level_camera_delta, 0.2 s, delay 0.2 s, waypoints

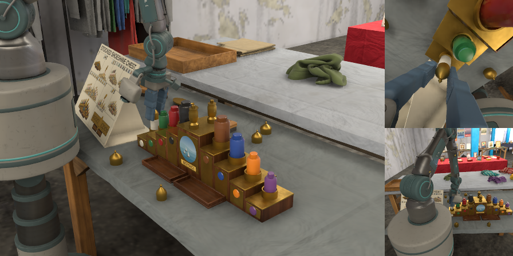R -151 511 1359, -17 98 12, -54 1 -84, 28. Base. Camera 1340, -1 38 92, 100 3 0

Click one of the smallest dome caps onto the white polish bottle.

R500512500498500501474 B501501500
